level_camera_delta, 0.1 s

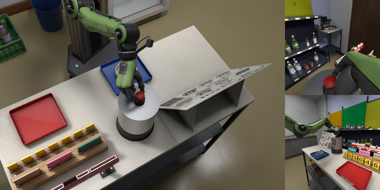R 72 944 504, 48 83 -27, -50 0 -87, 14, tips 15 27 124, 15 68 125, 7 44 72, -10 40 64. Base. Camera 2058, 8 88 47, 100 -9 0

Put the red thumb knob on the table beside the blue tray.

R501500500508489518486t501516496i502484496m500500497r500500497
